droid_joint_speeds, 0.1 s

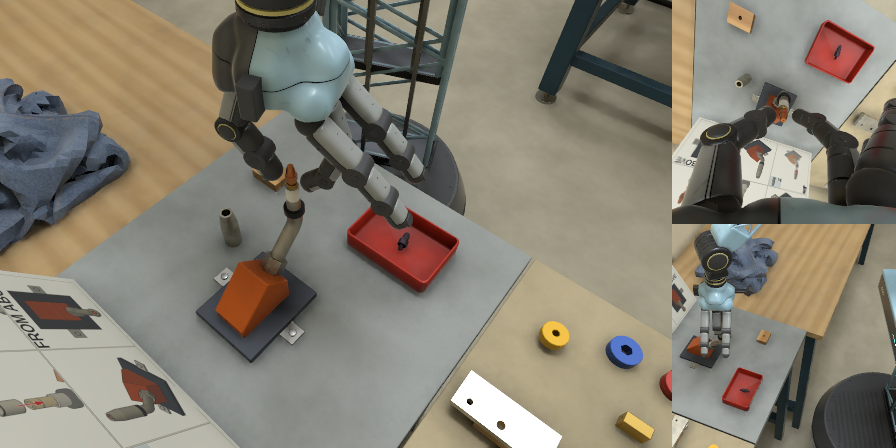R joints 13 33 23 108 -19 43 -67, 687 54 193, 0 -1 -100, 3 100 -1, 21, tips 0 -23 175, 30 125 156, 0 21 177, -30 125 157. Torso joints 564. Camera 1002 202 564, -57 -18 -80, -31 95 1

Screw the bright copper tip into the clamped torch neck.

[0.31, 0.10, 0.42, 0.03, -0.43, 0.00, -1.54, 0.86, 0.000, 0.000, 0.000, 0.000, 0.000, 0.000, 0.000, 0.000, 0.000, 0.000, 0.000, 0.000, 0.000]
